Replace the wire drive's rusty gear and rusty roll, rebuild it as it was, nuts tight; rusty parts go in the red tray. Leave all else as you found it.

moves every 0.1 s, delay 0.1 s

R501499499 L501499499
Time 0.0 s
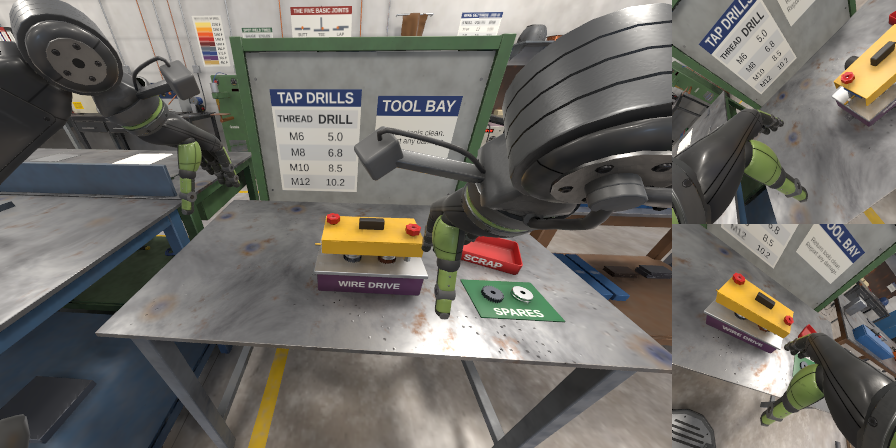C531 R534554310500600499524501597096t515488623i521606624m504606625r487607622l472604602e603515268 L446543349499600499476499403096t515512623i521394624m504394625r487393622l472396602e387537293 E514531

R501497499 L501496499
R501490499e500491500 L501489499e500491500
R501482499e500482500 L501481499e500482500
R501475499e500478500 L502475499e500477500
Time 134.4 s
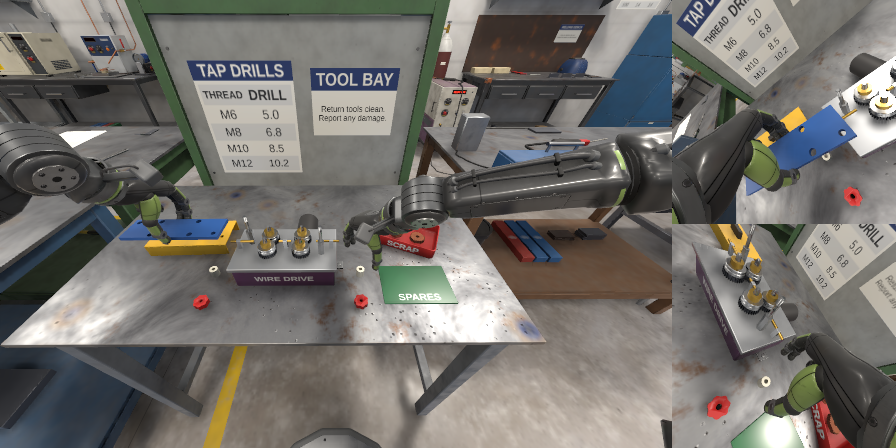C540 R517600344500600500443500582074t515502625i524592626m506591625r490540566l479539560e597522296 L420579344499600500500500400052t514487624i524420625m506420626r490457556l478459551e372549263 E500540

Rt500508500i500496500m500495500 L554497508t503470494
Rt500508500i500492500m500495500 L554498507
Rt500503500i500496500m500495500 L554498507e529487539
Rt500507500i500491500m500495500 L554498507e533486538
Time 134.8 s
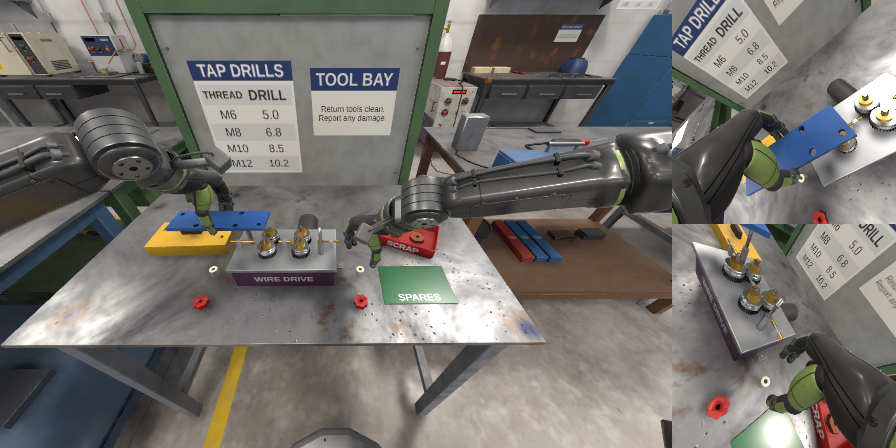C540 R517600344500600500443500582060t515510625i523585626m506585625r490540566l479539560e596522295 L443577348498600500500500400052t514487624i524420625m506420626r490457556l478459551e381545281 E500540

Rt500503500i500495500m500495500 L552498507500500501500
Rt500508500i500495500m500494500 L547499506
Rt500503500i500495500m500495500 L534502504
Rt500504500m500495500 L520504502
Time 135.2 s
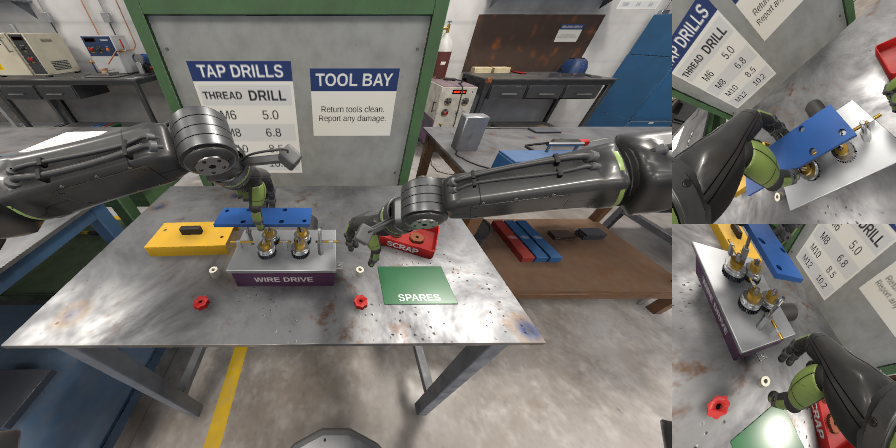C540 R517601344500600500443500582047t515515625i523577626m506579626r490540566l479539560e596522295 L465578351497600500500500400052t514487624i524420625m506420626r490457556l478459551e396540297 E500540

Rt500500499i500499500m500498500 L508502500
Rt501507499i500496499m500496499l500500499
Rt500503500i500499500m500497500l500501500
Rt500509499i500494499m500496499r500500499l500501499
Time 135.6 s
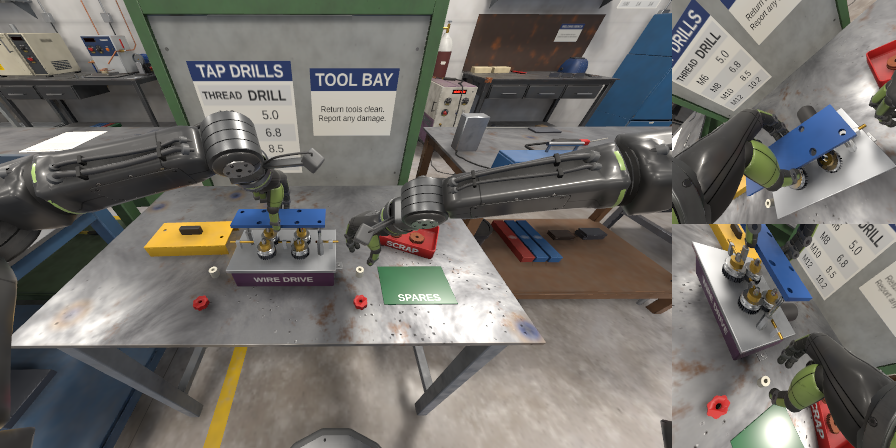C540 R517601344500600500443500582039t515520624i523573626m506574625r490540566l479539560e596522295 L471579352497600500500500400052t515487624i524420625m507420626r490457556l478459551e400540300 E500540

Rt500499500i500501500m501500500r500500501l500500501
Lt503469493
Rm500501501r500500501 L500499499
R500500499
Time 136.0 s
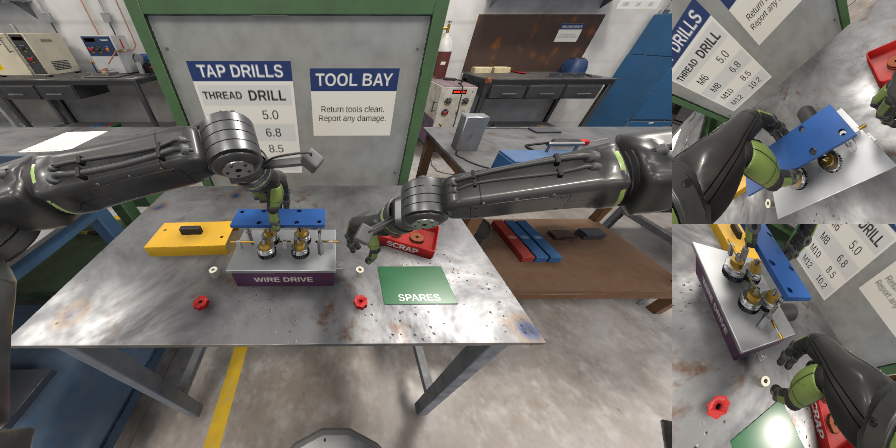C540 R517600344500600500443500582033t515523624i523571625m507572625r490540566l479539560e596522295 L471579352497600500500500400052t515487624i524420625m507420626r490457556l478459551e400540300 E500540

Rl500500499
hold
hold
L499499499
L499501499
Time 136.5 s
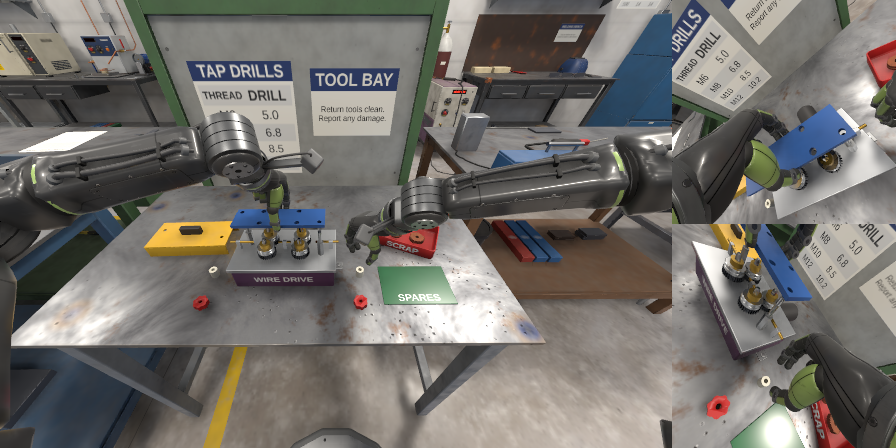C540 R517601344500600500443500582036t515521624i523572625m506572626r490540567l478539559e596523296 L471579352497600500500500400052t515487624i524420625m507420626r490457556l478459551e400540300 E500540

L499503499
L500504499
L500504499
R500499499 L500504499
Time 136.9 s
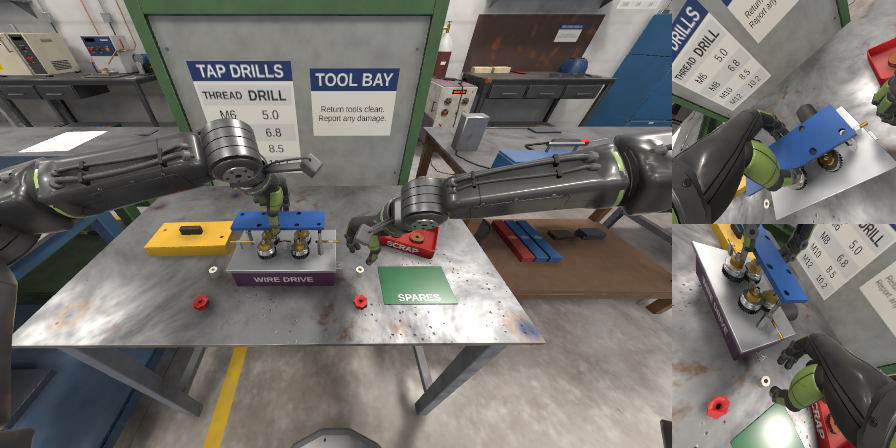C540 R517601344500600500443500582036t515521624i523572625m506572626r490540567l478539559e596523296 L470581352497600500500500400052t515487624i524420625m507420626r490457556l478459551e400541300 E500540

L500504499
L500504499
L500503499
L500503499
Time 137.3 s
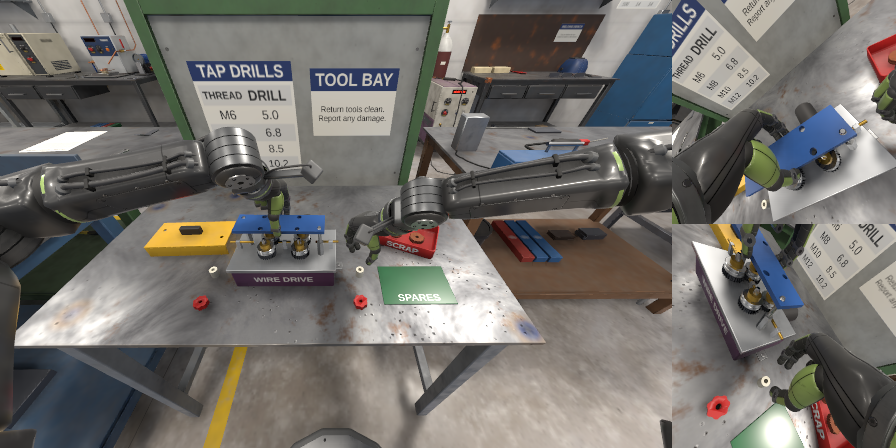C540 R517601344500600500443500582036t515521624i523572625m506572626r490540567l478539559e596523296 L470584352497600500500500400052t515487624i524420625m507420626r490457556l478459551e399542300 E500540

L500504499
L500504499501500500500
L500503499
L500503499
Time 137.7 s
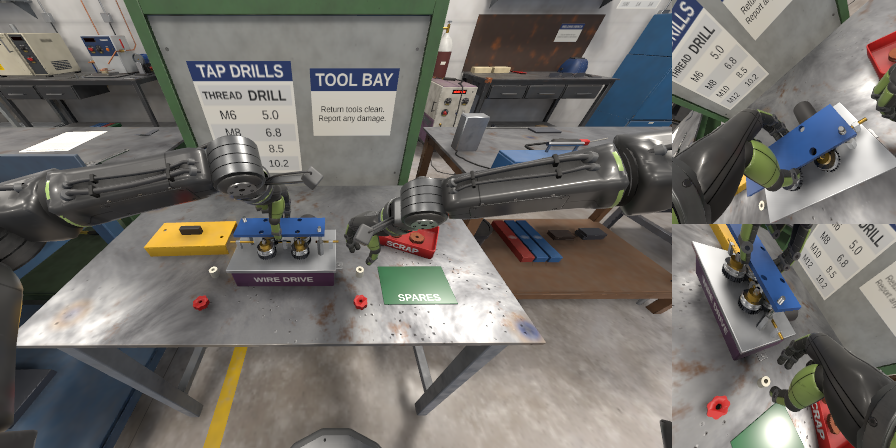C540 R517601344500600500443500582036t515521624i523572625m506572626r490540567l478539559e596523296 L470586352497600501499501400052t515487624i524420625m507420626r490457556l478459551e399544300 E500540

L500504499e501499500
L500504499
L500503499
L500503499
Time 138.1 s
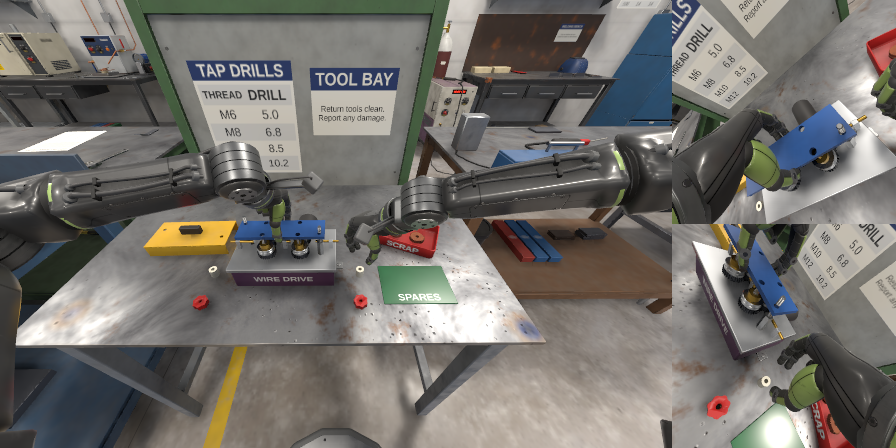C540 R517600344500600500443500582036t515521624i523572625m506572626r490540567l478539559e596522296 L470588352497600501500501400052t515487624i524420625m507420626r490457556l478459551e399544300 E500540

L500504499
L500504499
R500499499 L500504499
L500497499
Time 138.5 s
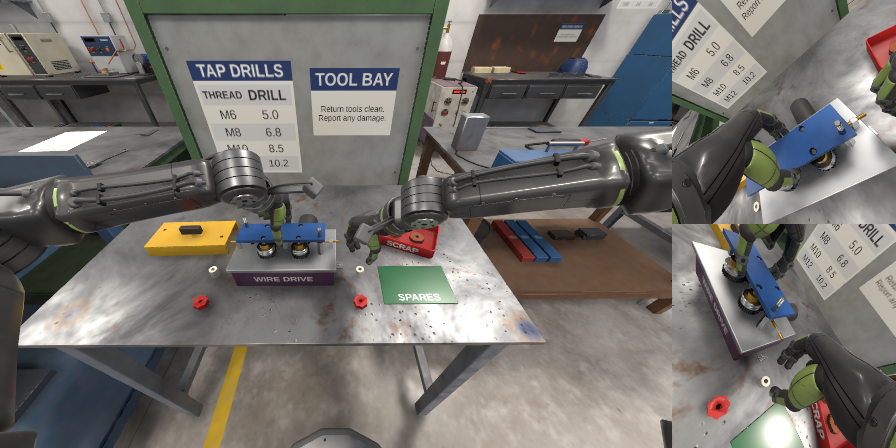C540 R517600344500600500443500582036t515521624i523572625m506572626r490540567l478539559e596522296 L470591352497600501499501400052t515487624i524420625m507420626r490457556l478459551e399545300 E500540

hold
hold
hold
hold
hold
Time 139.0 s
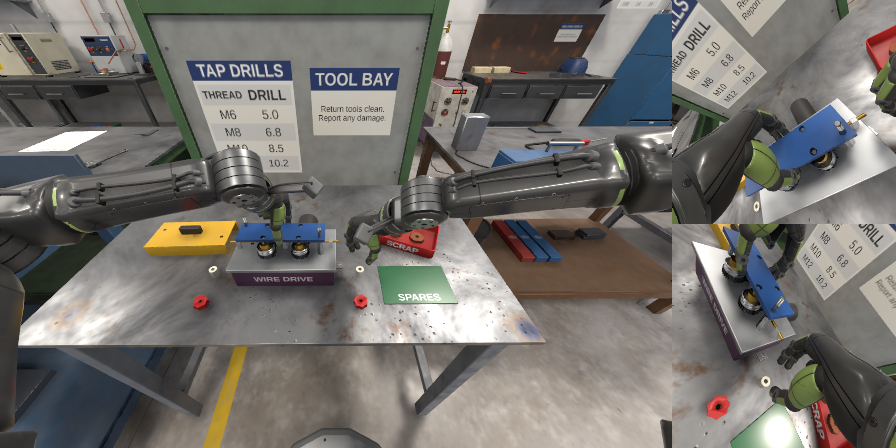C540 R517600344500600500443500582036t515521624i523572625m506572626r490540567l478539559e596522296 L470590352497600501500501400052t515487624i524420625m507420626r490457556l478459551e399545300 E500540

hold
L500500499
L500502500
L500503500
L500502500
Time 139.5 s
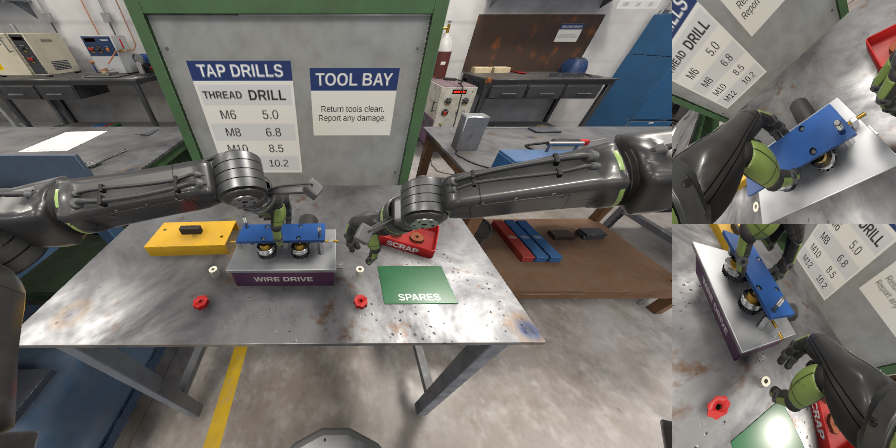C540 R517600344500600500443500582036t515521624i523572625m506572626r490540567l478539559e596522296 L470591352497600501499501400052t515487624i524420625m507420626r490457556l478459551e399545300 E500540

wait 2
L500498500500500500500
hold
L500499500t501481497i499508499m500510498
Lt500497500i500501500m500502500
Lt500502500i500498500m500498500
Lt500503500i500496500m500496500
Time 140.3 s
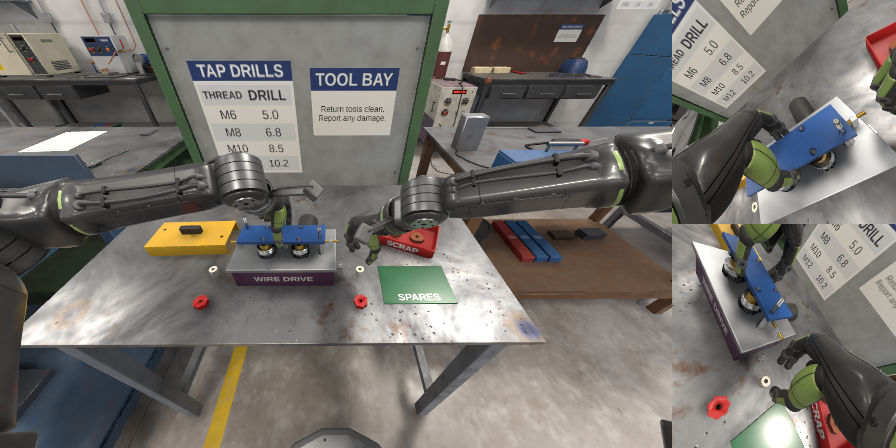C540 R517600344500600500443500582036t515521624i523572625m506572626r490540567l478539559e596522296 L470592352497600500499500400054t515489624i524420625m507420626r490457556l478459551e399546300 E500540

Lt500507500i500492500m500492500r500501501l500501501
Lt500510499i500490500m500490499r500501502l501502503
L500499498t500507500i500493500r500502506l501502505
Lt500502500r500501504
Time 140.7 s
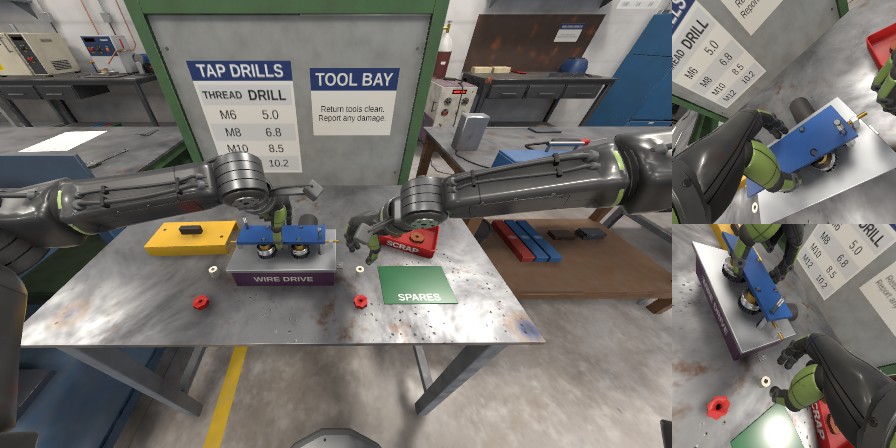C540 R517600344500600500443500582036t515521624i523572625m506572626r490540567l478539559e596522296 L470592352497600500499500400069t515496624i524412625m507413626r490458557l478460552e399546300 E500540

L500497499m500499500
R500500499 L500494499t500498500r500502503l500499503
L500489499r500502503l500500504
R500501499 L500484499r500501503
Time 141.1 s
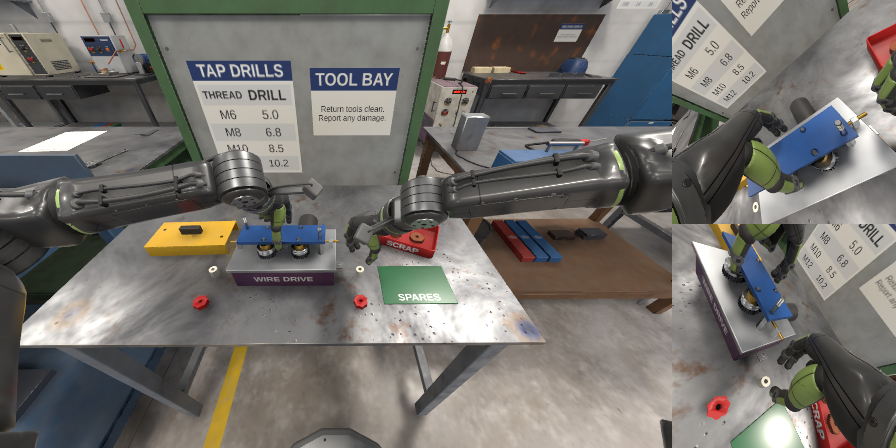C540 R517601344500600500443500582036t515521624i523572625m506572626r490540567l478539559e596522296 L470591352497600500499500400074t515498624i524409625m507409625r490460561l478461556e399545300 E500540

R501501499 L500480498t500490500i500509500m500510500r500499503
R501502499 L499476498t500487500i500512500m500512500
R500502499 L493475498500503500500t500487500i500512500m500512500
R500502499 L478480495500509500500t500489500i500511500m500511500
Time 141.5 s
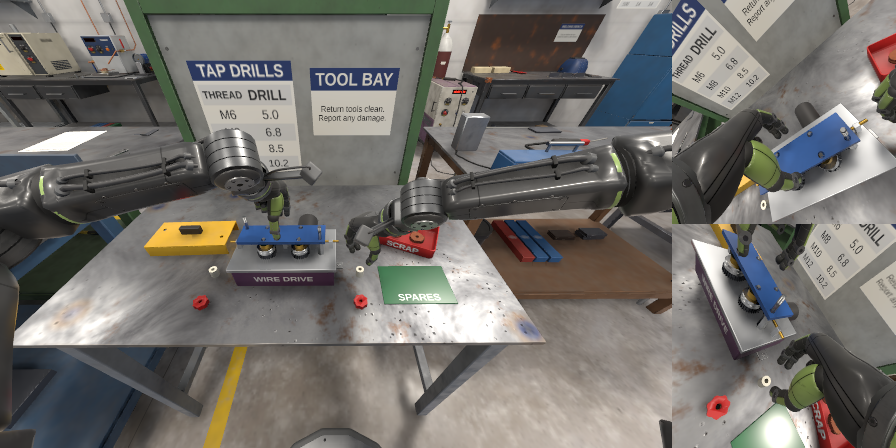C540 R517601344500600500443500582036t515521624i523572625m506572626r490540567l478539559e596523296 L470583352497600501500501400059t515490624i524417625m507416625r490460565l478461560e399542300 E500540

R499502499 L464488493500513500500t500499500i500501500m499502500e467503471
R499503498 L457494491500516499500t500491499i499505499m499505499r500500498l501500498e463509464
R499503498 L454498491499517499500t500498500i500503500m500503500r500500501l501500500e464514461
R500503499 L454500491499518499500t500497500r500500501e470515462
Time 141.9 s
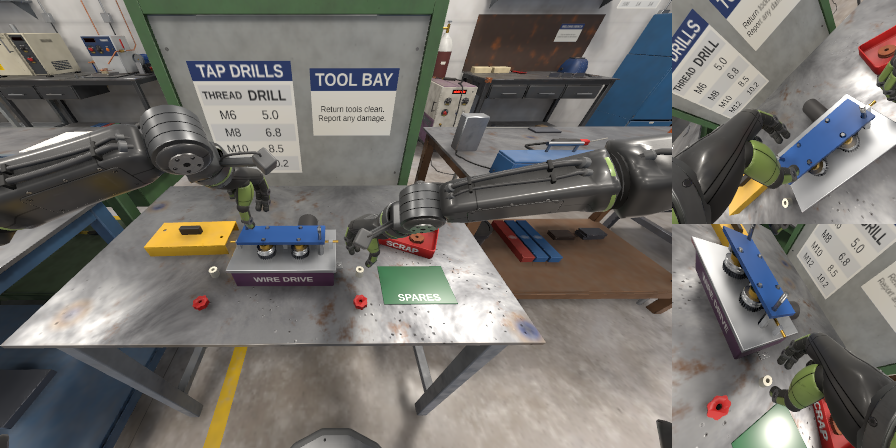C540 R517603344500600500443500582036t515521624i523572625m506572626r490540567l478539559e596524297 L456577350498600501482500402043t515482624i524424625m506424625r490460566l478461559e387543288 E500540

R501502500 L456503492500517500500t500493499i500504500m500504499r500499500l500500501e475513463
R501503500 L458514492500516500500t500499500i500501500m500501500r500499500e479513464
R501502499 L464526493500514500500t500501500r500501500
R501501499 L473537495500511500500i500499500r500501500
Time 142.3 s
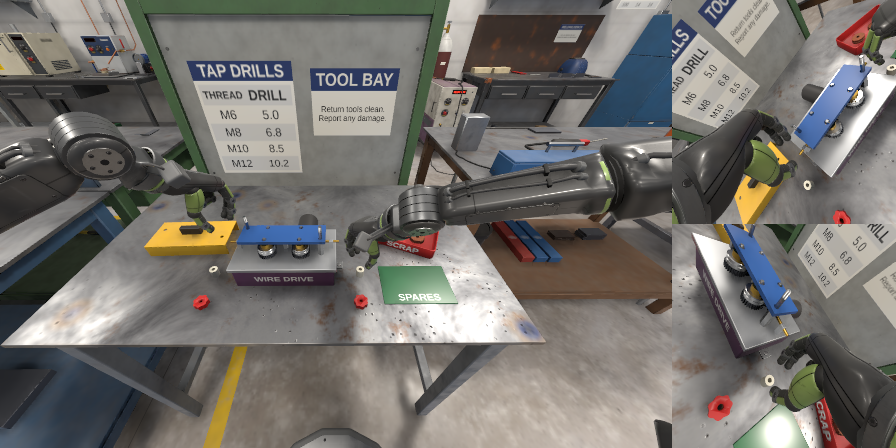C540 R517605344500600500443500582036t515521624i523572625m506572626r490540567l478539559e596525297 L437580347499600500457500410031t515475624i524429625m506429625r490459566l479461560e375549272 E500540

R501501499 L481543497500508500500
R501502499 L485543497500506500500
L488536497500505500500
R501500499 L491526497500504500500
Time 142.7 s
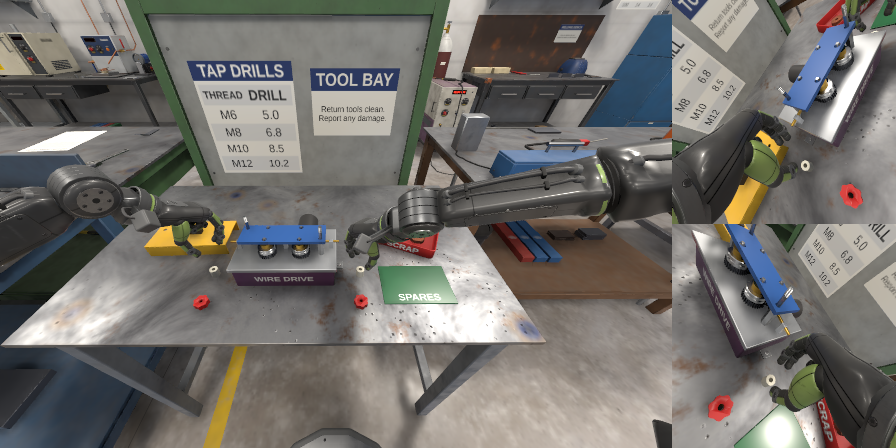C540 R517606344500600500443500582036t515521624i523572625m506572626r490540567l478539559e596526298 L427598345500600500445500416035t515478624i524428625m506428625r490460566l479461560e371556263 E500540

R501500499 L495515498
L498506499
hold
L501499499
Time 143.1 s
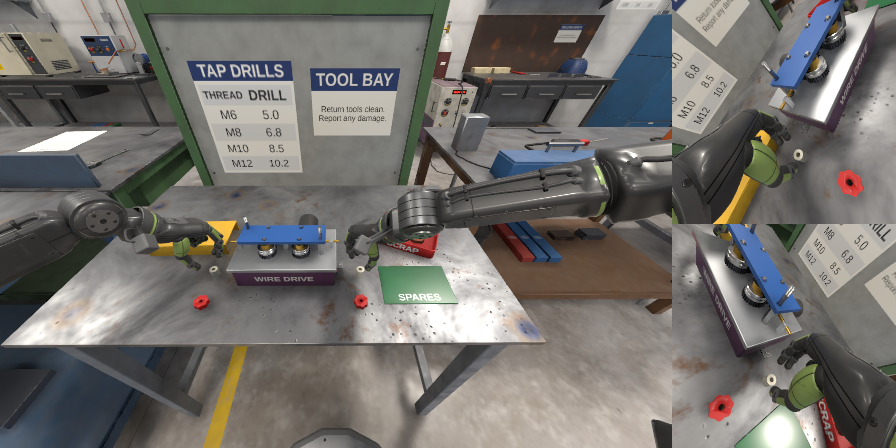C540 R517606344500600500443500582036t515521624i523572625m506572626r490540567l478539559e596526298 L424606345500600500442500418035t515478624i524428625m506428625r490460566l479461560e371557261 E500540

hold
hold
R501505500 L502504499
R502511500 L502510498
R502515500 L502515499
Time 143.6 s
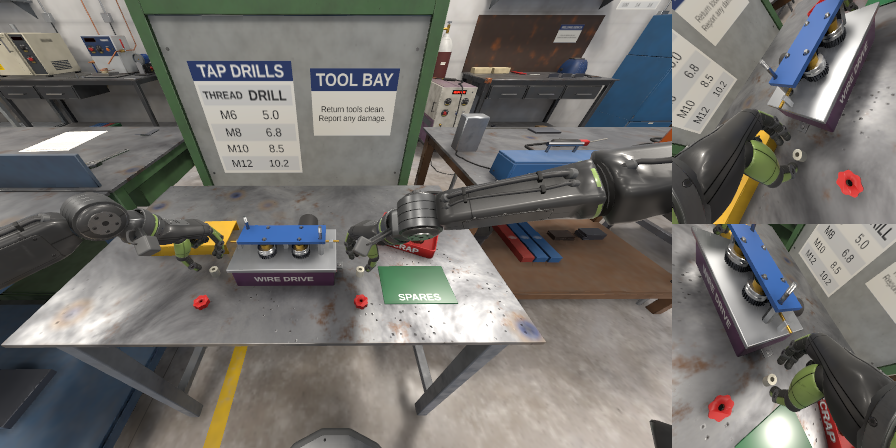C540 R517608345500600500443501582036t515521624i523572625m506572626r490540567l478539559e596526298 L424608345500600500442500418035t515478624i524428625m506428625r490460566l479461560e371558261 E500540

R501517499t500504500i500496500m500494499 L501517499t500496500i500505500m500505500
R501515499 L501516499
R501511499t500504500i500496500m500494500 L501511499t500496500m500505500
R501505499t500503500i500496500m500496500 L501505499t500497500i500505500m500505500
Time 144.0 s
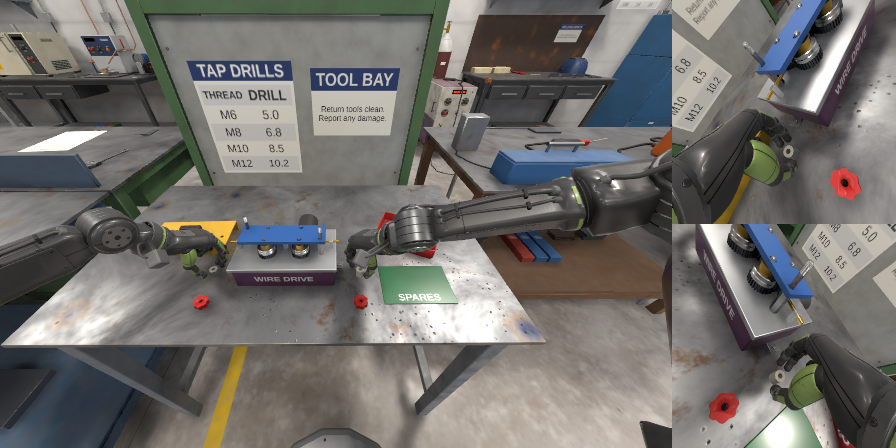C540 R517615345500600500443500582028t515525624i523569625m506567625r490540567l478539559e596531300 L424615344500600500442500418028t515475624i524433625m506433625r490460566l479461560e371559261 E500540

R501501499t500503500i500496500m500496500 Lt500497500m500505500
Rt499503500i500496500m500495500 Lt500497500i500505500m500505500
Rt499504500i500496500m500495500 Lt500497500i500505500m500505500
Rt500504500i500496500m500495500 Lt500497500i500505500m500505500
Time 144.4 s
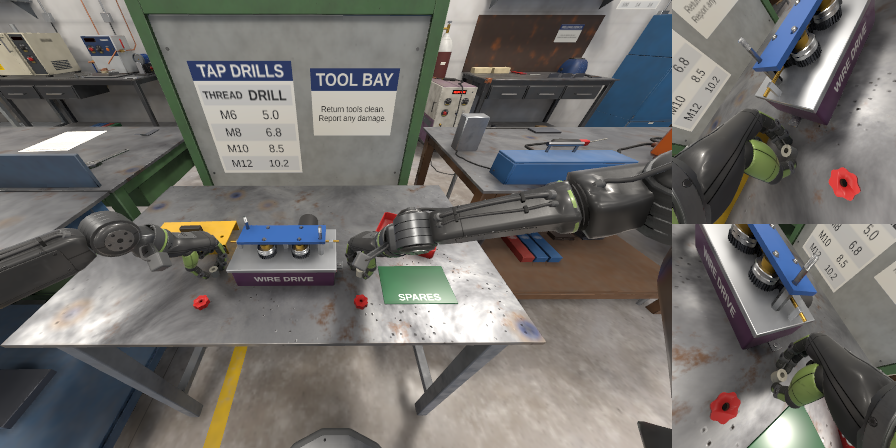C540 R517616345500600500443500582020t515528624i523564625m506562625r490540567l478539559e596533301 L424616344500600500442500418019t515472624i524438625m506438625r490460566l479461560e371560261 E500540

Rt500504500i500495500m500495500 Lt500496500i500505500m500505500
Rt500499500i500495500m500499500 Lt500501500i500505500m500505500
Ri500495500m500501500 Lt500498499i500501499m500502499
Rt500502500i500499500m500498500 Lt500491498i499503499m500503498r500499499l500500499
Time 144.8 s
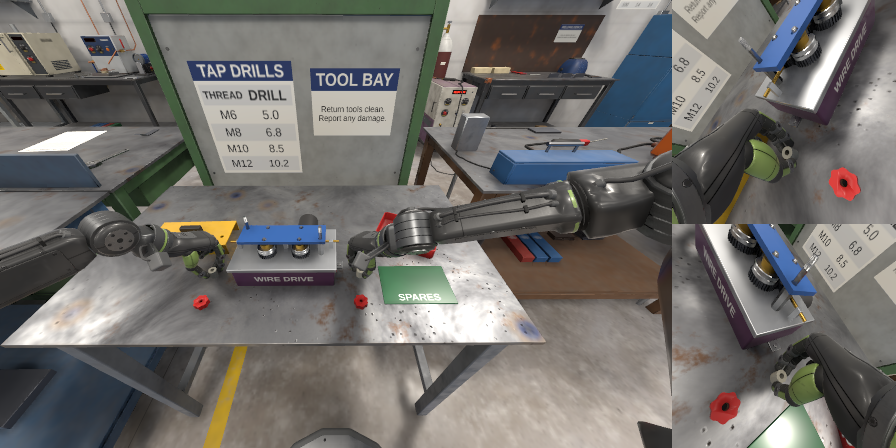C540 R517616345500600500443500582015t515529624i524559626m506559626r490540567l478539559e596533301 L424616344500600500442500418015t515472625i524442626m506443626r490460566l479461560e371560261 E500540

Rt501510498i500499499m500495498r500500498 Lt501484496i499504498m500504497r500500497l501500497
Rt501512498i499499499r500500497l501500497 Lt501484496i499506498m499505497
R501496499t501509498i499498499r500500497e499495499 L501496499i499508497m499508497r500500497l501499497
R501492499t501509498i499496499m500495498r500500497e499493498 L501492499r500500497l501500497
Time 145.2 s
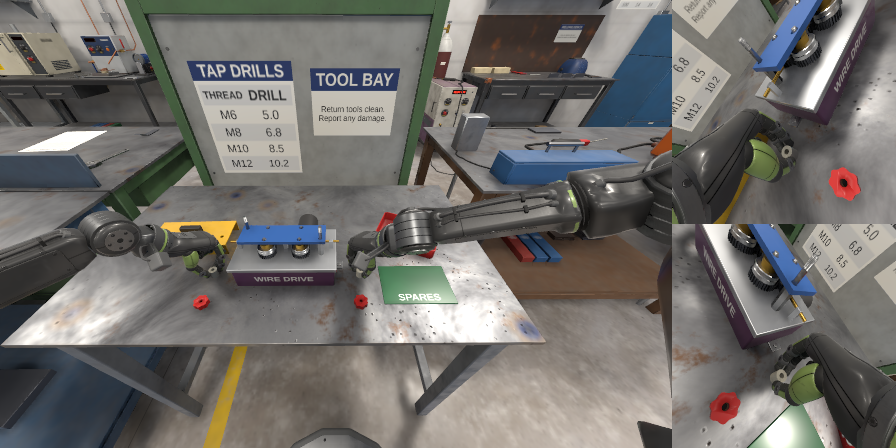C540 R517616345500600500443500582013t515531624i524559625m506558626r490540564l479539558e596533301 L424616344500600500442500418012t515469624i524442625m506442625r490460563l479461557e371560261 E500540

R501488499t501509497i499495498r500500497l501501497e500492497 L501487499l500500498
R501484499r500500497e499490496 L502483499r500500497l500500498
R499477499t500510497m499494497r500500497e499485494 L503476500
R496470499r500500497l500500498e497482493 L505468501i498507498r500499497l500499498
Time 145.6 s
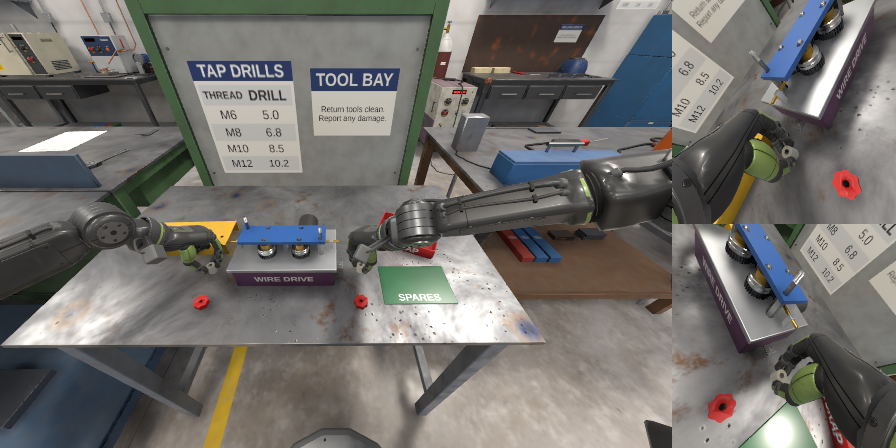C540 R517610345500600500443500582012t516531624i523559625m507558626r490540561l479540554e596529299 L424611344500600500442500418012t515469624i525442625m506443626r490460560l479460554e371559261 E500540

R492463500e494479492 L510461503
R488458500t500511497r500501497l500501498e492478492 L514457505e505488515
R487456500e491479493 L515455506r500499499l500499498
R486456501i499495499l500501499e491481494 L517455507
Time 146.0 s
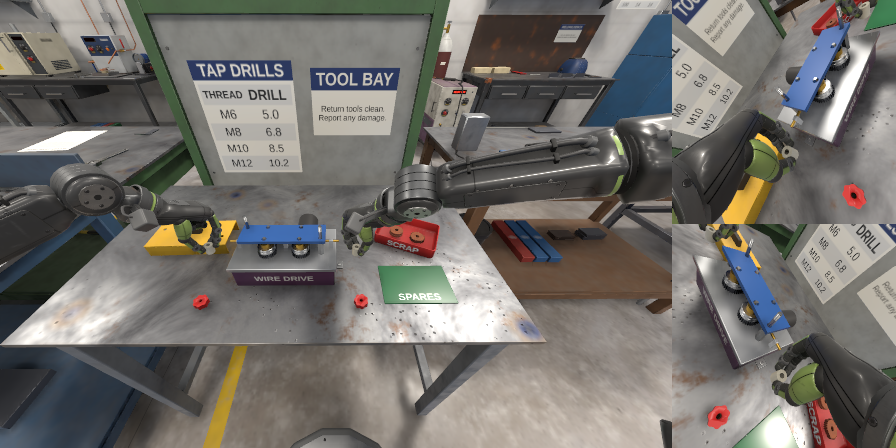C540 R513593345500600500443500582012t515531624i523559625m506558625r490541558l479540552e594520296 L429593347500600500443500418012t515469624i524442626m506443626r490459558l479460552e372555265 E500540

R481459501t500512497r499501499l500501499e486484497 L522459509500501500500
R476465502e480486501 L526465511r499499499
R470477503i499494498m500494498r499501499e474490506 L531477514
R468487503r500502499e471494509 L533488515
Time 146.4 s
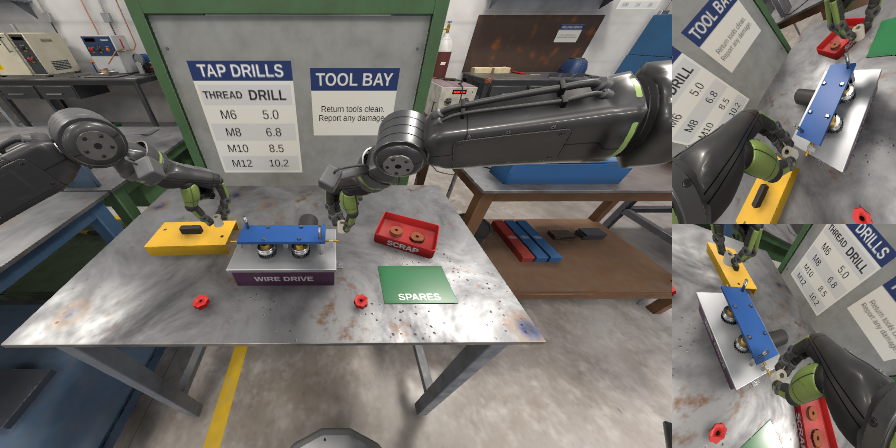C540 R503577346500600500443500582012t515531624i523559626m506558625r490542556l478542551e587512295 L438577352500600500442500419012t515469624i524442626m506443626r490458557l478459551e377549275 E500540

R475495502t501512496e476497508 L526496512
R483498501t501513496m500493497 L517498507
R492499499 L510498502
hold
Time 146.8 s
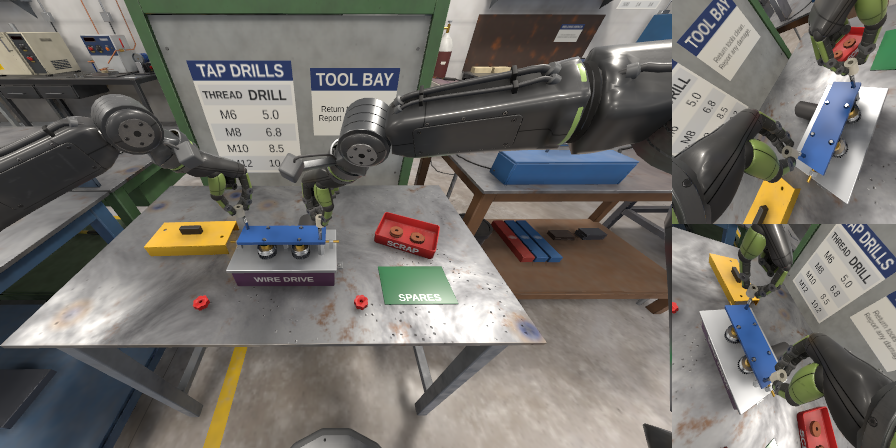C540 R493576347501600499443501582012t515531624i523559625m506558626r490543556l478542551e577511298 L448576356500600500442500419012t515469624i524442626m506443626r490458556l478459551e383546284 E500540

hold
hold
hold
R501501500 L501502500
R501503501 L502504501
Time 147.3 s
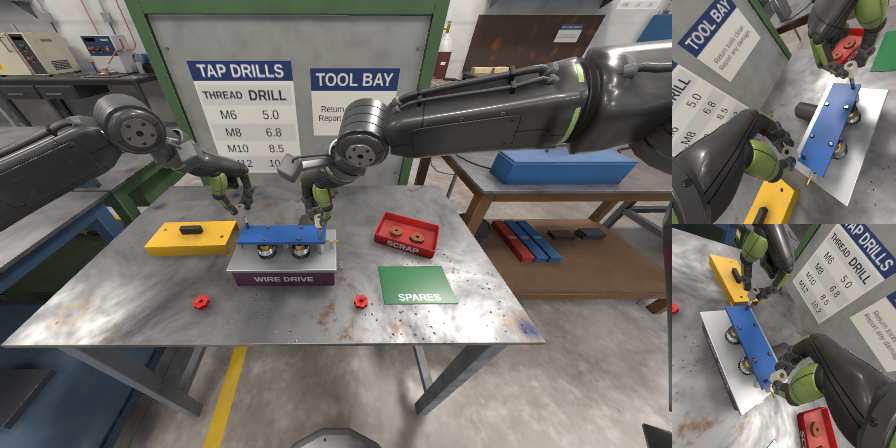C540 R493576347500600500443500582012t515531624i523559625m507558626r490543556l478542551e577511298 L448576356500600500442500419012t515469624i524442626m506443626r490458556l478459551e383546284 E500540

R501504501 L502504500
R501505500 L502504499
R501505498 L501504499
R501504498 L501504499
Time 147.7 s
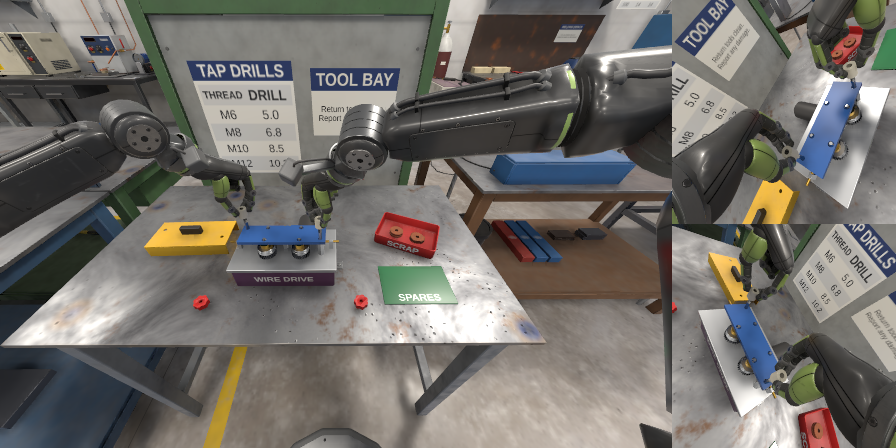C540 R493578348500600500443500582012t515531624i523559625m507558626r490543556l478542551e576512299 L449578357500600500442500419012t515469624i524442626m506443626r490458556l478459551e383547285 E500540

R501504499 L501505499
R501504499 L501505499
R501505499 L501504499
R501505499 L501504499
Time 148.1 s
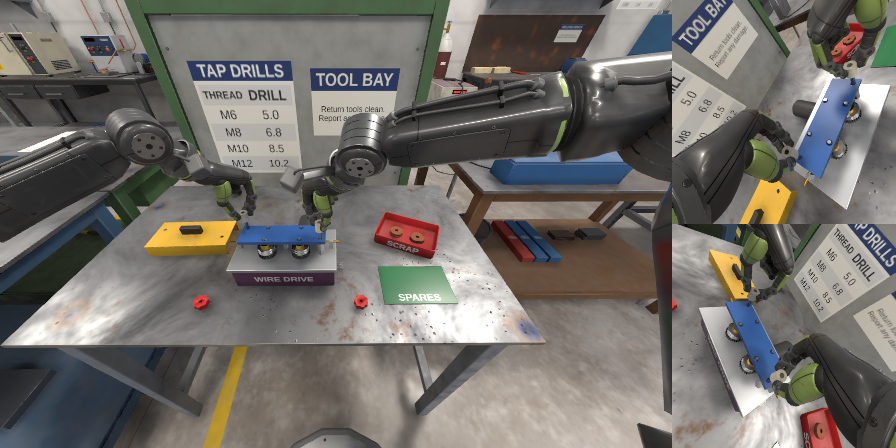C540 R493580348500600500443500582012t515531624i523559625m507558626r490543556l478542551e576512299 L449581357500600500442500419012t515469624i524442626m506443626r490458556l478459551e383548284 E500540

R501505499 L501504499
R501504499 L501504499
R501504499 L501504499
R501504499 L501504499
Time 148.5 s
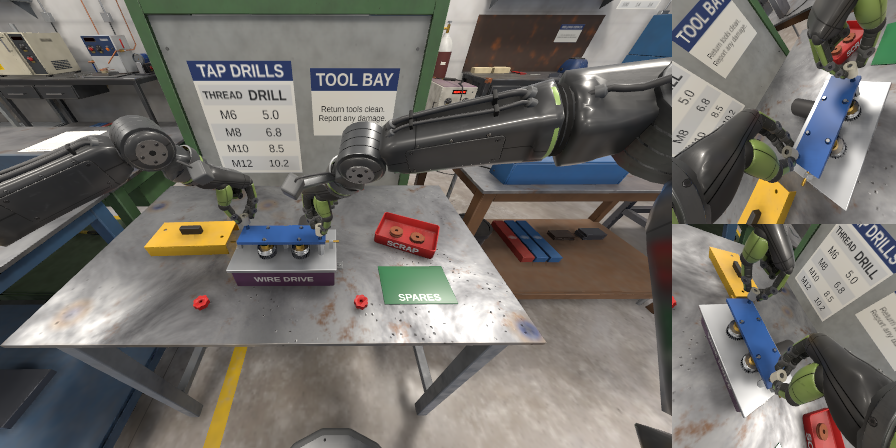C540 R493583348500600500443500582012t515531624i523559625m507558626r490543556l478542551e576513300 L449583357500600500442500419012t515469624i524442626m506443626r490458556l478459551e383549284 E500540

R501505499 L501504499
R501505499 L501505499
R501504499 L501505499
R501503499 L501504499t502486496i498508497m500507497r500499499l500499500
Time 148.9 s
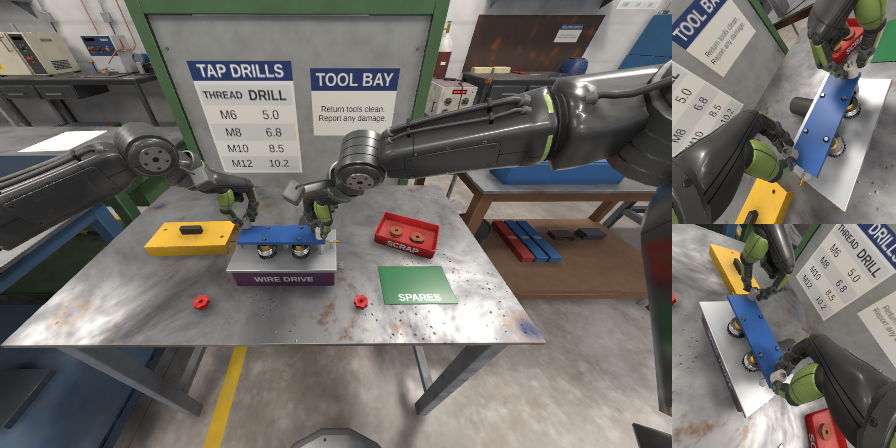C540 R493585348500600500443500582012t515531624i523559625m507558626r490543556l478542551e576514301 L449586357500600500442500419012t515469624i524442626m506443626r490458556l478459551e382550284 E500540

R501502499
hold
hold
hold
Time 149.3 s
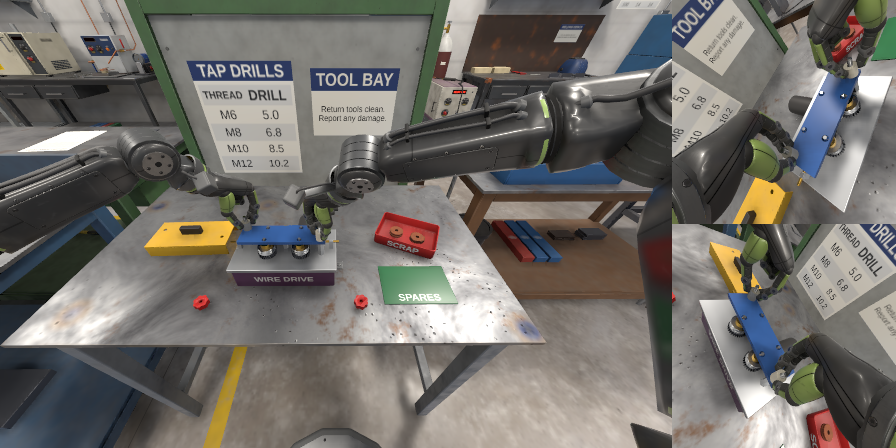C540 R493587348500600500443500582012t515531624i523559625m507558626r490543556l478542551e576515301 L449587357500600500442500419012t516469624i524442625m506443626r490457556l478458551e382550284 E500540

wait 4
Rt500507498i500497499m500496498 Lt500493498i499504498m500503498
Rt499500500i500499500m500499500 Lt499500500i500501500m500501500
Rt500498500i500502500m500502500 Lt500502500i500498500m500498500
Rt500496500i499505500m500504500 Lt500504500i500496500m500496500
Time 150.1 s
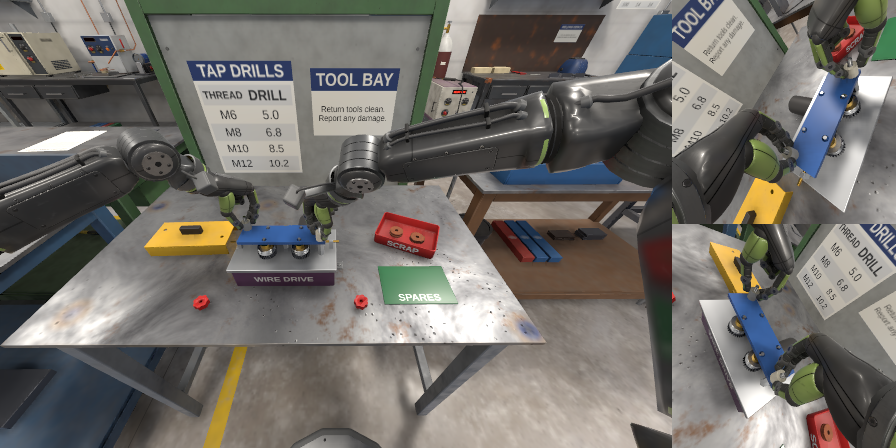C540 R493587348500600500443500582014t515530624i524559626m507559626r490543556l478542551e576515301 L449587357500600500442500419014t515471624i524442626m506443626r490457556l478458551e382550284 E500540

Rt500490500i500512500m500514500r500499502l500499501 Lt500509500i501487500m500486500r500501502l500501501
Rt500490500i500512500m500514500r500497503l501497503 Lt500510500i500487500m500485500r500503503l501503503
Rt500495500i501508500m500509500r500499505l500498505 Lt500504500m500490500r500502506l501502506
Rr500499503 Li499497500r500501504l501501504
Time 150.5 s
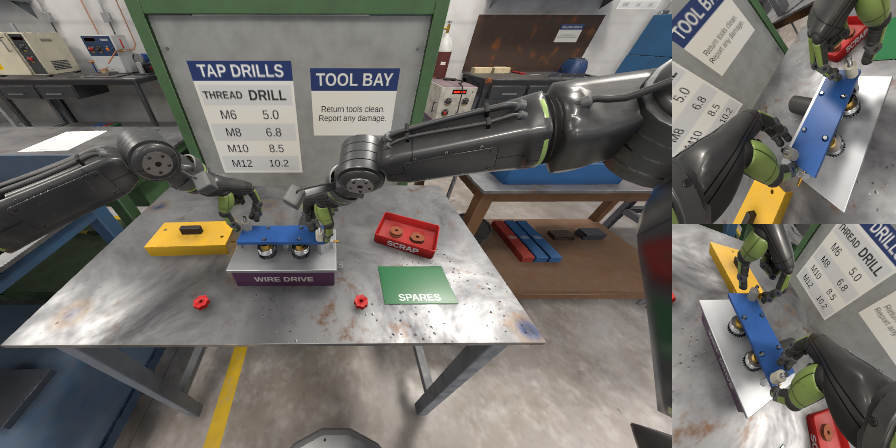C540 R493587348500600500443500582036t515521624i523571626m507572626r490541558l479540553e576515301 L449587357500600500442500419036t515480624i524429625m506429626r490459558l478460553e382550284 E500540

Rr500501505l500500502 Ll500500502
Rr500499505l501500502 Lr500500502l500500502
R501496499 L502496499
R501491499r500499503e499495497 L502491499r500500502
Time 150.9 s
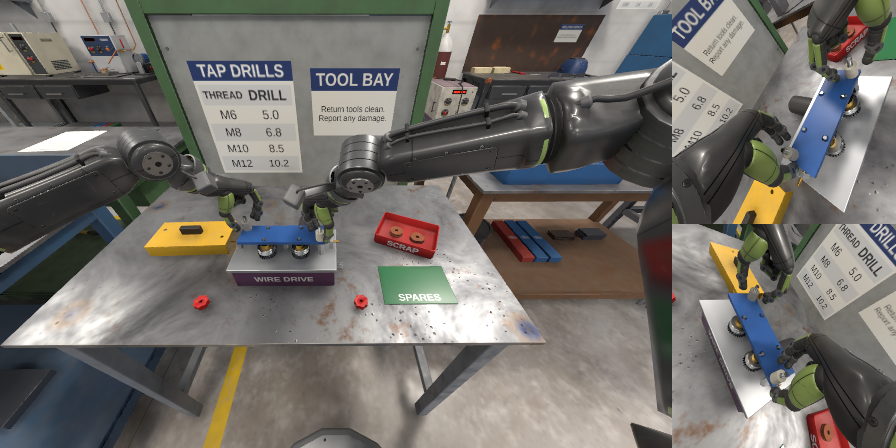C540 R493586348500600500443500582036t515521624i524572626m507573626r490541564l479539557e576515301 L449587357500600500442500419036t515479624i524428626m506428626r490460562l478460557e382550284 E500540

R501485499l500500502 L501485499r500500502l501500502
R501480498 L501480498r500500502
R501480498l500500502 L501480498r500500502
R501484499 L501485499
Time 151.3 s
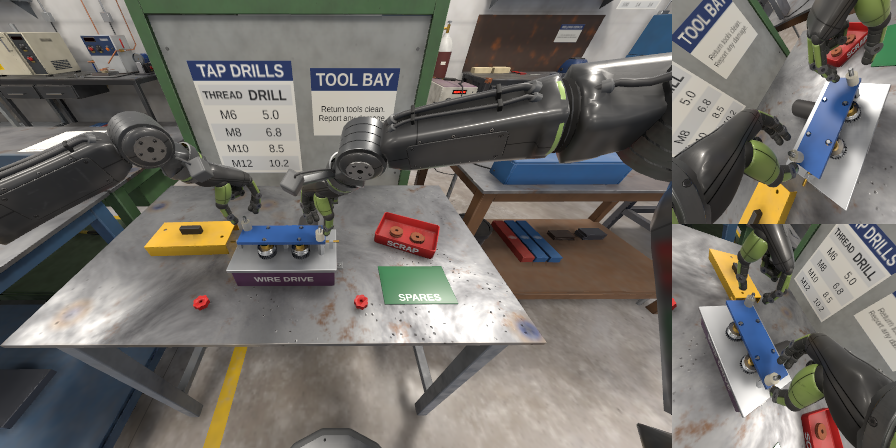C540 R493580348500600500443500582036t515521624i524572626m507573626r490540566l479539559e576512299 L449580357500600500442500419036t515479624i524428626m506428626r490460565l479460559e383549284 E500540

R501490499 L501491499r500500501l500501501
L501495499
hold
R501499499
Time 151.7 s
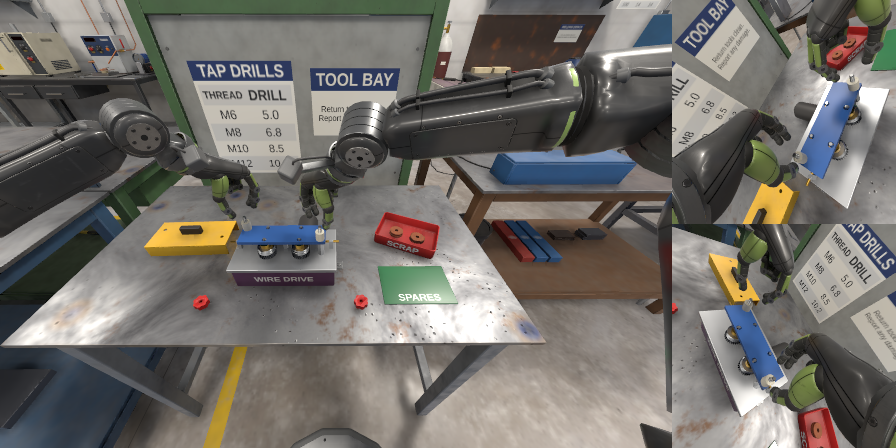C540 R493577348500600500443500582036t515521624i524572626m507573626r490540566l479539560e577511298 L449577357500600500442500419036t515479624i524428626m506428626r490460566l478461560e383547285 E500540

hold
Lt500501500i500498500
Lt499508502i500490502m500495501r500501505l501500501
Lt499520502i499479502m499484502r499499525l502503513
Lt500528499i498472499m498474501r497473550l499490537
Lt501525497i497479497m498474499r497440549l493459546
Li498487497m498481498r499441529l492435528
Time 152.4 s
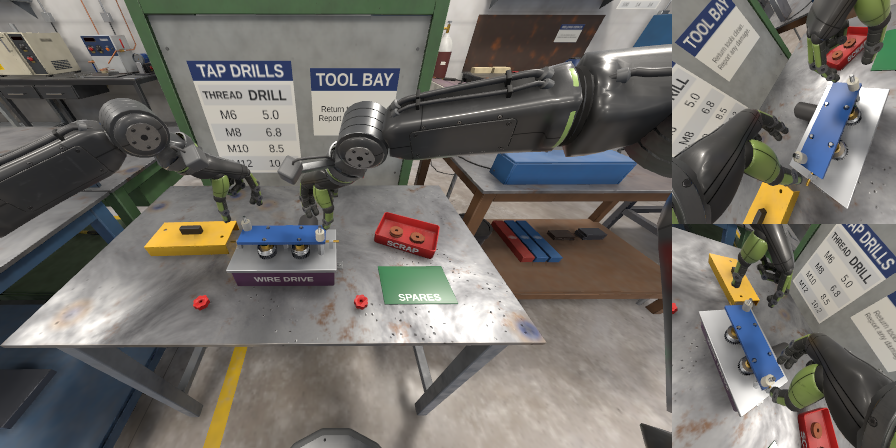C540 R493577348500600500443500582036t515521624i524572626m507573626r490540566l479539560e577511298 L449577357500600500442500419073t515497626i523407628m506412628r489458594l480464576e384547285 E500540

Lt500507498r500464507l492446506
Lr500484498l499473494
Lr500491498l500491495
hold
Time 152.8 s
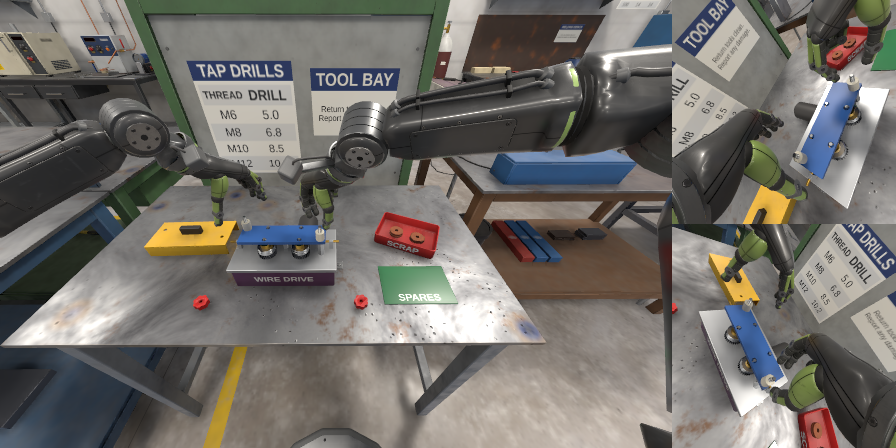C540 R493577348500600500443500582036t515521624i524572626m507573626r490540566l479539560e577511298 L449577357500600500442500419096t515512623i521395624m504394626r488399623l471400605e383547285 E500540

Rt500499501i499503501m499498499 Ll500498499
Rt500490502i498512502m499486491 Ll500499500
Rt500479501i495524501m498475474
Rt500472498i493528497m500477461
